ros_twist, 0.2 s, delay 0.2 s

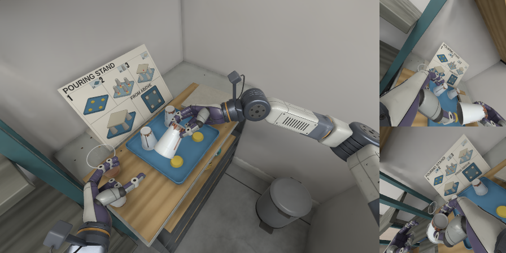R 598 -126 1114, 1 97 -24, 95 -8 -30, 39, tips 15 19 124, 24 73 126, 6 73 125, -10 42 60, -21 41 54. L 584 50 1102, 30 -93 -20, -93 -33 15, 79, tips 15 0 125, 23 -94 126, 6 -94 125, -10 -40 66, -21 -39 59. Base. Camera 320 50 1515, 51 -40 -77, -63 -78 -1

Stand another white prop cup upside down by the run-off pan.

right_twist: {linear: {x: 0.040, y: -0.004, z: -0.016}, angular: {x: -0.91, y: -0.16, z: 0.08}}
right_gripper: {position: 0.025}
right_thumb: {thumb_x: 0.000, thumb_y: 0.000, thumb_z: 0.000}
right_index: {index_x: 0.000, index_y: 0.000, index_z: 0.000}
right_middle: {middle_x: 0.000, middle_y: 0.000, middle_z: 0.000}
right_ring: {ring_x: 0.000, ring_y: 0.000, ring_z: 0.000}
right_little: {little_x: 0.000, little_y: 0.000, little_z: 0.000}
left_twist: {linear: {x: 0.048, y: 0.064, z: -0.037}, angular: {x: 0.89, y: 0.32, z: 0.22}}
left_gripper: {position: 0.080}
left_thumb: {thumb_x: 0.000, thumb_y: 0.000, thumb_z: 0.000}
left_index: {index_x: 0.000, index_y: 0.000, index_z: 0.000}
left_middle: {middle_x: 0.000, middle_y: 0.000, middle_z: 0.000}
left_ring: {ring_x: 0.000, ring_y: 0.000, ring_z: 0.000}
left_little: {little_x: 0.000, little_y: 0.000, little_z: 0.000}
cmd_vel: {linear: {x: 0.000, y: 0.000}, angular: {z: 0.00}}
